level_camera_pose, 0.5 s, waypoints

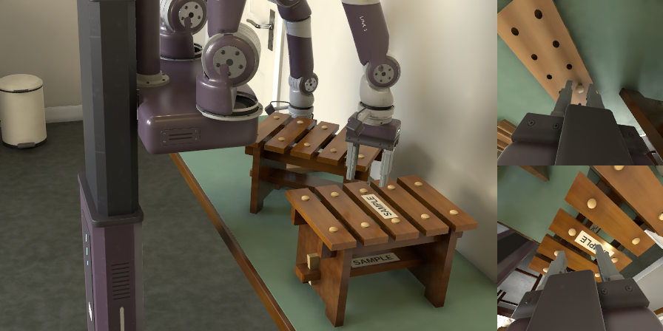R 268 589 1250, 0 100 0, 91 0 -42, 56. L 178 798 1804, 0 100 -1, -35 0 -94, 30. Base. Camera 842, 2 42 91, 100 -5 0
R567647562500600500591500458056 L544699701500600499465500406030 B500500500

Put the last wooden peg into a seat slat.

R567647562501600501591499459056 L544700701500600500465500406000
